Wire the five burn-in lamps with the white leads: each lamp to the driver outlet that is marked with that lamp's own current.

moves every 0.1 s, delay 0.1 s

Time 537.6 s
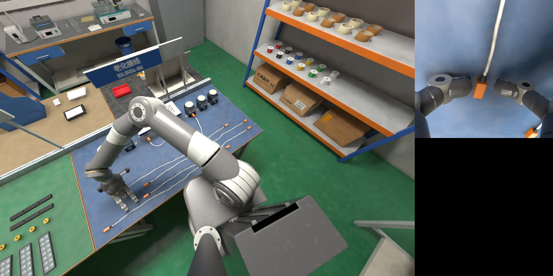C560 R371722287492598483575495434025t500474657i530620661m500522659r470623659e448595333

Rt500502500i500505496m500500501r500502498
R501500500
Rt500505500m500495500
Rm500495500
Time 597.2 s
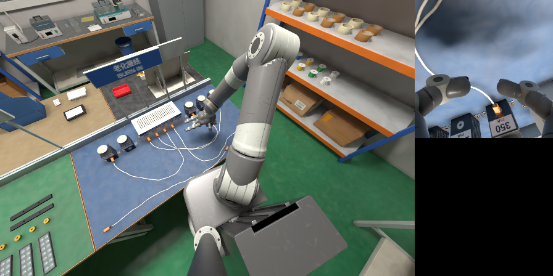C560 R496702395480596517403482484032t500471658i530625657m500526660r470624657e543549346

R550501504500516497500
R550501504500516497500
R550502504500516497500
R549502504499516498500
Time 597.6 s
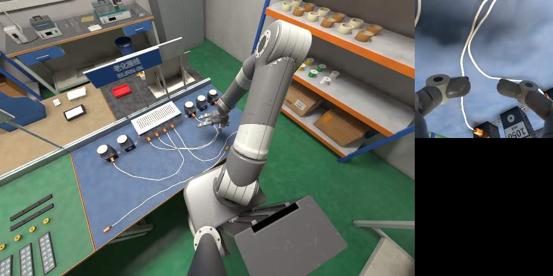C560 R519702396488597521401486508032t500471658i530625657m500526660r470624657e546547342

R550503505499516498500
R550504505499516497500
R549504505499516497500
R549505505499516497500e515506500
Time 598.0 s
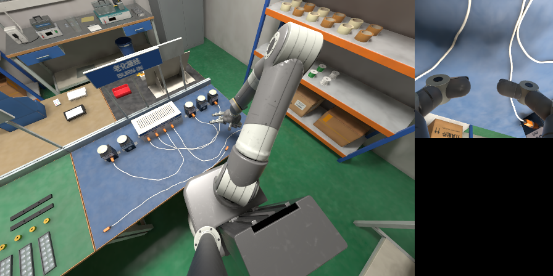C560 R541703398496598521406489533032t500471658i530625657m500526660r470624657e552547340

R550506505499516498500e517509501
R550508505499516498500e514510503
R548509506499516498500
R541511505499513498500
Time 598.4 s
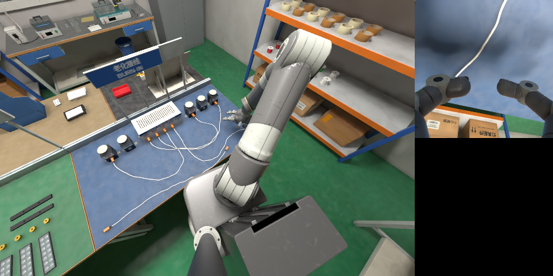C560 R563706401504598520417492555032t500471658i530625657m500526660r470624657e560551341

R531514503499507498500
R518512501499503499500
R507506501
hold
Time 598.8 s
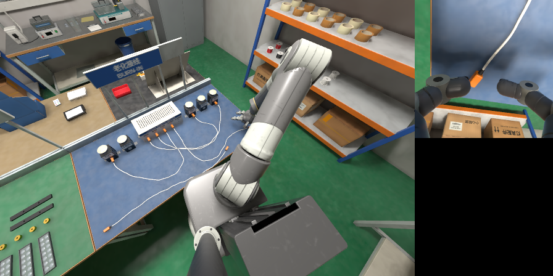C560 R577712402508598517425495566032t500471658i530625657m500526660r470624657e566557343

R499499500
hold
hold
hold
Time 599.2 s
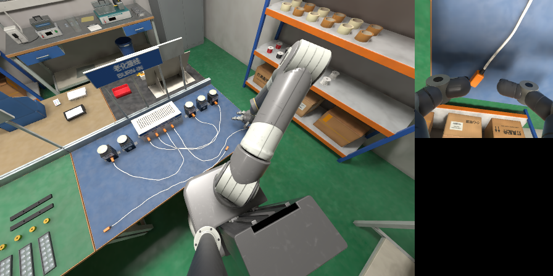C560 R578712402508598517425495566032t500471658i530625657m500526660r470624657e566557343

R500501500
Re499498504
Re498496507
Re498495509
Re498496510
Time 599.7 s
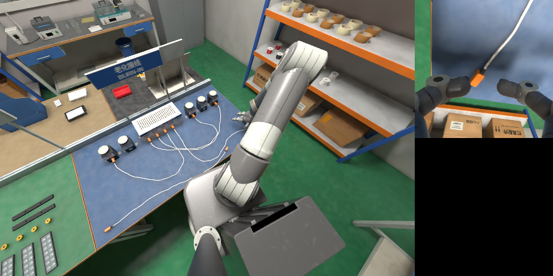C560 R578715402508598517425495566032t500471658i530625657m500526660r470624657e565560345

Re497495511
Re497495512
Re497494512
Re496495512
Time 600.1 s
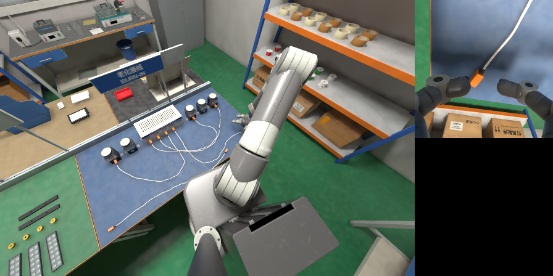C560 R578723402508598517425495566032t500471658i530625657m500526660r470624657e564565349

Re496495512
Re496495510
R500499500e497496508
Re497497505
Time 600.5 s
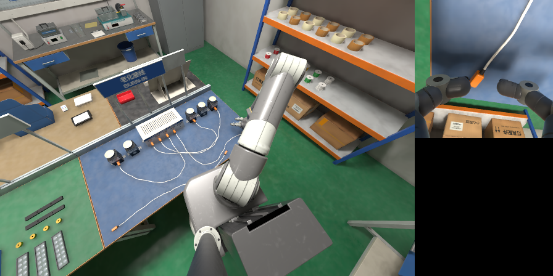C560 R578731402508598517425495566032t500471658i530625657m500526660r470624657e563572354

hold
Re498499502
hold
hold
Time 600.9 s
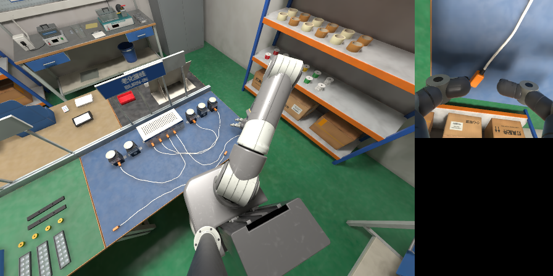C560 R578733402508598517425495566032t500471658i530625657m500526660r470624657e563573356

hold
hold
R503503503500507500500m500499500
R506507506500514500500t500502499i500497503m500496499r500497503
R505511507500516500500t500504500i500501500m500497500r500501500
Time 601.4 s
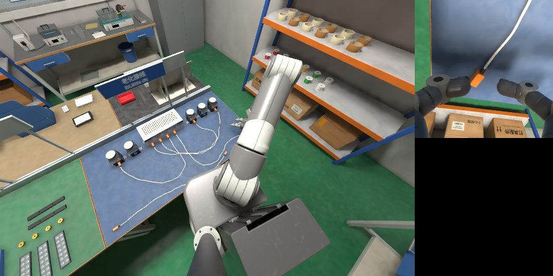C560 R578734403509598517428495569032t500471658i530625657m500526660r470624657e562574357

R504512505500515500500t500502500i500500501r500499500
R502513503500513499500t500502499i500496503m500497499r500497502
R501514501500510499500t500499500i500500499m500499500r500501499
R500514501501505500500t500501500i500498501m500497499r500502498
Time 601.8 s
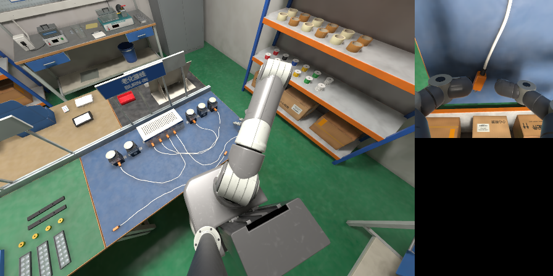C560 R580739405513598514446495584026t500474658i530623659m500523660r470620661e558580361

R501512500t500502501i500503497m500500501r500506494
R501507499500500500500t500501500i500501500m500498500r500504496
Ri500503498m500501501r500505495
Rt500501500r500505496
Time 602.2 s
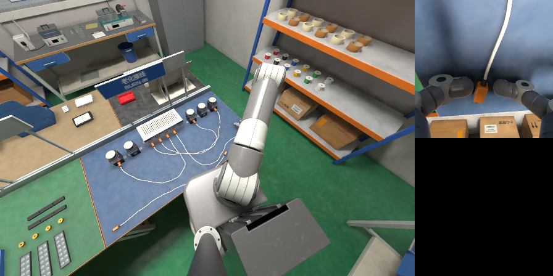C560 R581744405513598513450495586023t500475658i530624657m500522660r470619662e557584364

Rt500504500m500496500r500506495
Rm500495500
Rt500504500m500495500
Rt500504500m500495500
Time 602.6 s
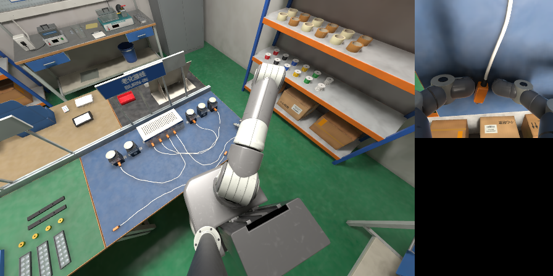C560 R581744405513598513450495586018t500478657i530623659m500519660r470623658e557584364

Rm500495500
Rt500503500m500495500
Rt500499500m500499500
Rt500500499i500501499m500497498r500498501
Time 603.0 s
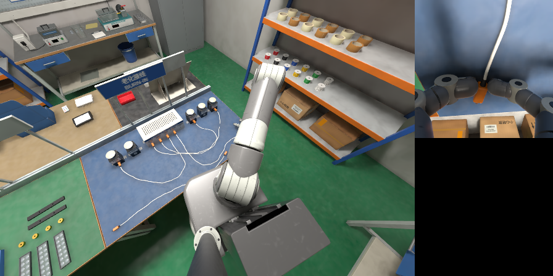C560 R581744405513598514450495586010t500481658i530622659m500514661r470625657e557584364

Rt500501499i500497503r500495504
Rt500503499i500495504m500496498r500493506
Ri500494504r500492506
Ri500496503r500492506
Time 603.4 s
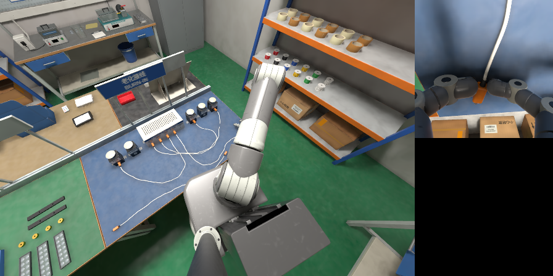C560 R581744405513598514450495586010t500481657i530619662m500514660r470619661e557584364

Ri500493505r500493505
R499498500t500504498i500492506m500494497r500493505
R498486501500497500500t500508496i500493505m500487493
R496475501501493500500t500513493i500493505m500480488r500494503
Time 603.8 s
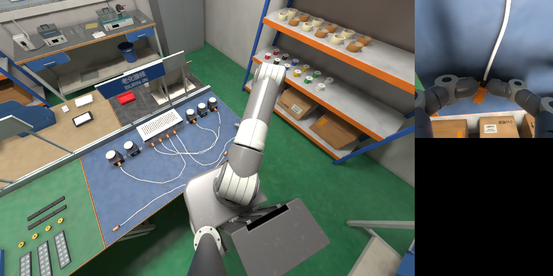C560 R580743405513598514449495586009t500481658i530613666m500513660r470610668e557584363

R490471502501488500500t500514492i500494504m500478487r500494503
R484474504501484501500t500515492i500493504r500493504
R478479507501482501500i500494503m500478486r500492504
R475484508502481501500i500495503r500492504
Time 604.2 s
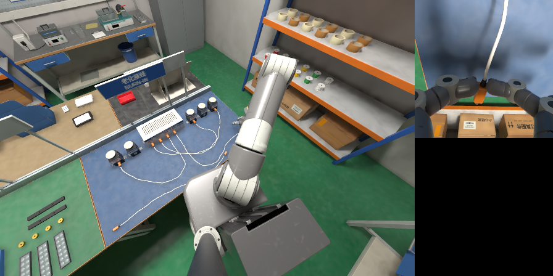C560 R575731407509598518433493574008t500482658i530605672m500513660r470603672e558573358

R472487510502481502500i500494503m500477485r500494503
R472490510501482502500
R472493510501482502500
R470496510501481502500i500496501r500498501
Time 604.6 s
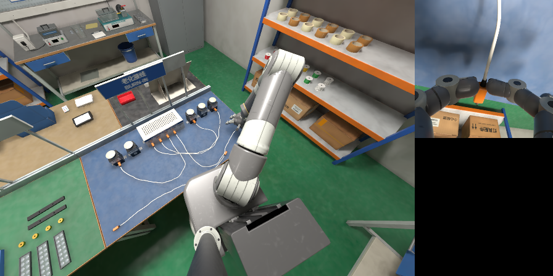C560 R562726411502598522415490551008t500482658i530599675m500513660r470596676e560569355

R469497510501481502500
R469498511502481502500e518509496
R471499511501482503500e520513497
R471500511501482503500e518515499
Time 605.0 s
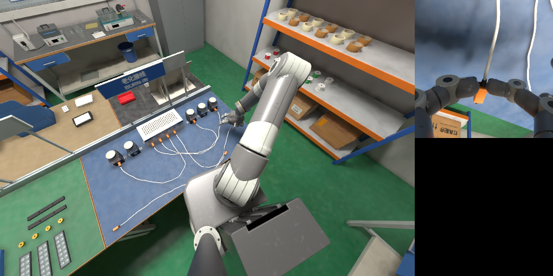C560 R549725416492597523404487524008t500482658i530595676m500513660r470595676e566571353

R470502511501481503500
R470503512501481503500
R471504512500482502500
R472504512500482502500
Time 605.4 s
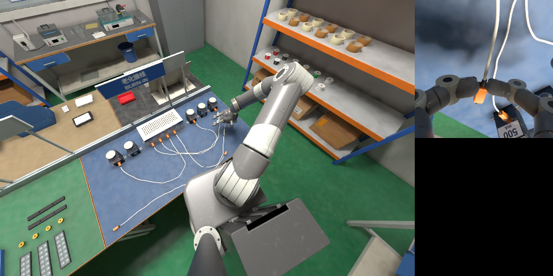C560 R535726421483596520402483495008t500482658i530595676m500513660r470595676e573579354

R471505513501482503500
R472506513500482503500
R472507513500481503500
R472508513500481503500
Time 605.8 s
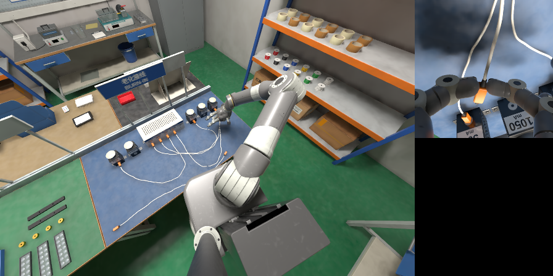C560 R522728426474596513408480468008t500482658i530595676m500513660r470595676e575591357

R473510514500482502500
R474511515500482502500
R475512515500482502500
R476513516500482502500
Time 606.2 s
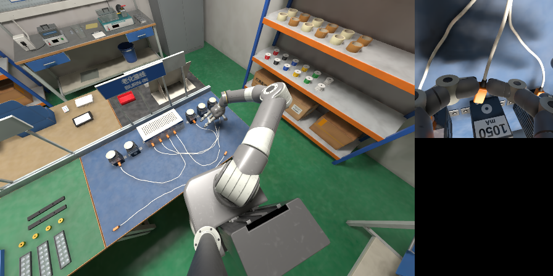C560 R510733432468595504421476443008t500482658i530595676m500513660r470594676e572605362

R479514516500486501500
R483514515500490501500
R491509509
R497503503500499500500
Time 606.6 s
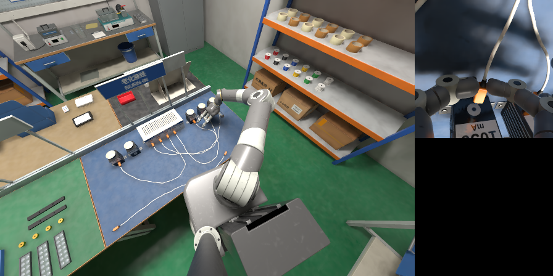C560 R502739439466594497435474429008t500482658i530595676m500513660r470594676e563618367

hold
hold
R497500504
R495500509500500499500
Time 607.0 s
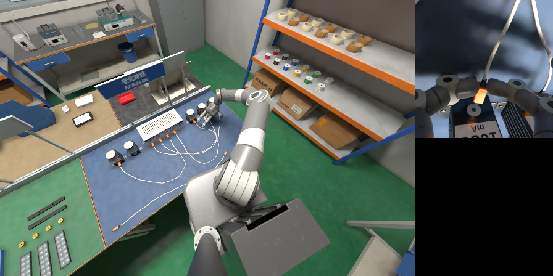C560 R501739439466594497435474429008t500482658i530595676m500513660r470594676e561619368

R494500508
R495500506
R496500505
R495500505
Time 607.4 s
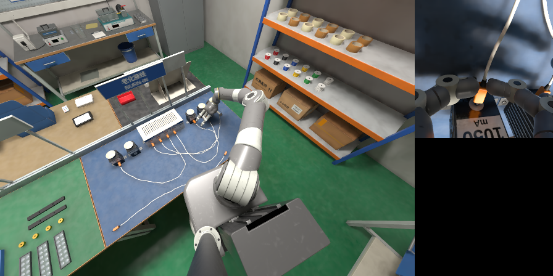C560 R499739443467594497435475429008t500482658i530595676m500513660r470594676e557621369

R494499506
R493499507
R493499507
R492499508
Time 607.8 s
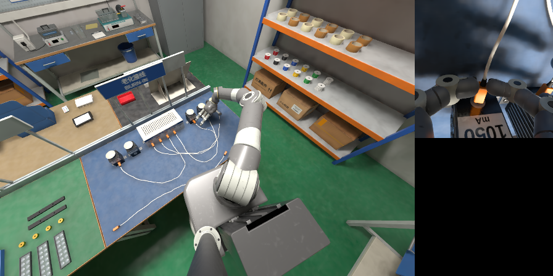C560 R498739444467594497434475429008t500482658i530595676m500513660r470594676e555622370

hold
R494499505
hold
hold
R497499502
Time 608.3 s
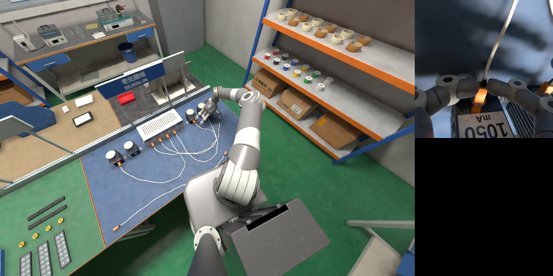C560 R497739445467594497434475429008t500482658i530595676m500513660r470594676e554622371

R499499500
R500499499
R500499498
hold
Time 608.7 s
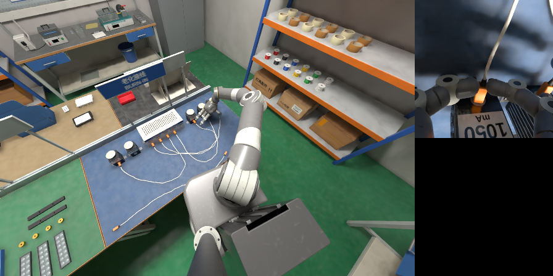C560 R498739444467594497434475429008t500482658i530595676m500513660r470594676e555622370

hold
Rt500508496m500488494
Rt500500499m500499500
R500500499t500498500m500501500
Rt500497500m500503500
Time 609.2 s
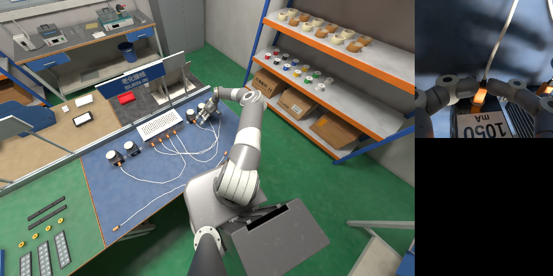C560 R498739444467594497435475429010t500481658i530595676m500513661r470594676e555621370

Rt500496500m500504500
Ri500502499m500505500r500502499
R500500500i500505498r500506497
Rt500501500i500515492r500516491
Ri500517490r500517490
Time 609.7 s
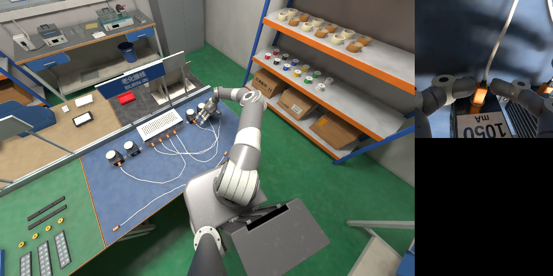C560 R498739444467594497435475429018t500477658i530597675m500518661r470596676e555621370

Ri500516490r500516490
Ri500513491r500514490
Ri500510493r500511492
Ri500508494r500509493
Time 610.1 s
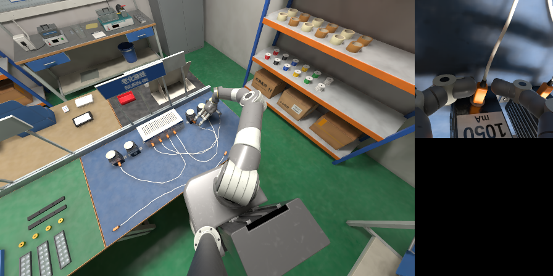C560 R498739444467594497435475429017t500479658i530616664m500519661r470616664e555621370

R504494496t500493500i500505496m500507500
R511484490i500503497
R516477481500504499500e528472489
R517477472501510499500
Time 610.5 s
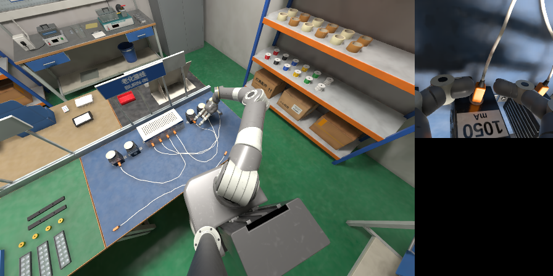C560 R500736442467594497434475429026t500475658i530623658m500524661r470624657e559618369

R517480464501514498500
R517484458501516498500
R517489455500517498500t500499500
R517492454500518497500
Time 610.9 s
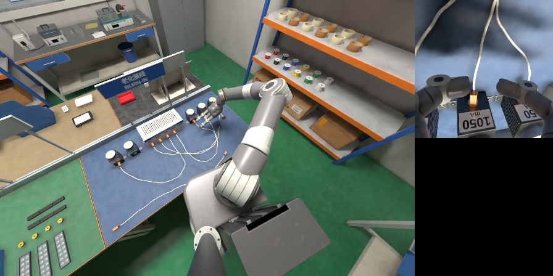C560 R508727428471595506421479443031t500472658i530624657m500526661r470624657e571598361

R516494454500518497500
R515496455500517497500
R514498458500516497500
R512499465499513497500
